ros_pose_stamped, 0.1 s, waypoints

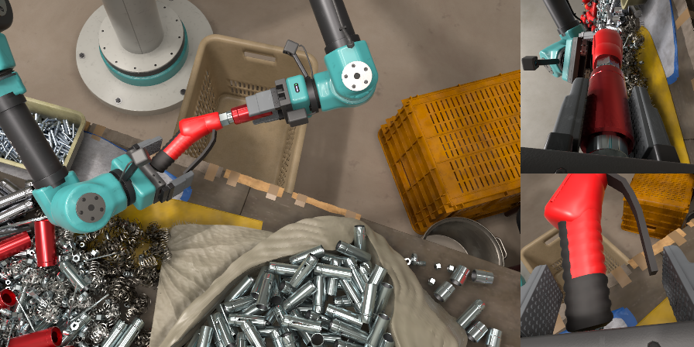R 800 -96 886, -22 88 -41, 96 28 8, 87. L 783 91 920, -24 -95 -20, 4 19 -98, 33. Camera 1160 -100 1828, -27 15 -95, 43 90 2
right_pose: {position: {x: 0.8004, y: -0.0963, z: 0.8860}, orientation: {x: -0.487, y: -0.685, z: -0.353, w: 0.411}}
right_gripper: {position: 0.0873}
left_pose: {position: {x: 0.7827, y: 0.0912, z: 0.9200}, orientation: {x: -0.089, y: -0.769, z: 0.628, w: 0.081}}
left_gripper: {position: 0.0332}

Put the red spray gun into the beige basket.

right_pose: {position: {x: 0.8028, y: -0.1030, z: 0.8910}, orientation: {x: -0.488, y: -0.683, z: -0.353, w: 0.412}}
right_gripper: {position: 0.0940}
left_pose: {position: {x: 0.7825, y: 0.0913, z: 0.9205}, orientation: {x: -0.086, y: -0.766, z: 0.631, w: 0.085}}
left_gripper: {position: 0.0237}
